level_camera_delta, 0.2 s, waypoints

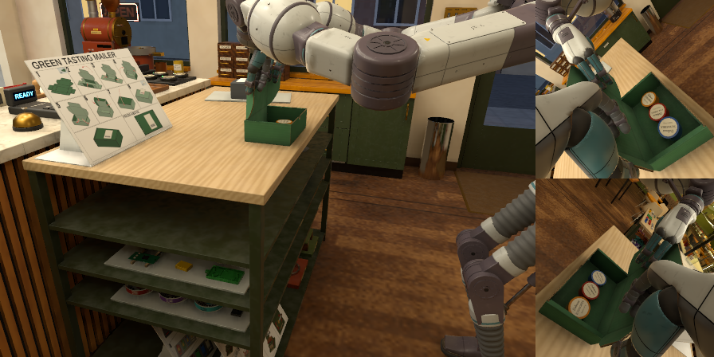R 32 203 1422, -19 98 6, -31 0 -95, 48, tips 19 19 153, 29 85 155, 6 89 155. L -36 205 1208, -17 98 5, -31 0 -95, 50, tips 19 -19 153, 30 -87 154, 7 -91 155. Base. Camera 1240, 0 39 92, 100 -1 0

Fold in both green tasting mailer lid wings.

R502500496498509501495t502500500i500495500m499494500 L505500502503490500494t503499500i500504500m499507499 B500500500
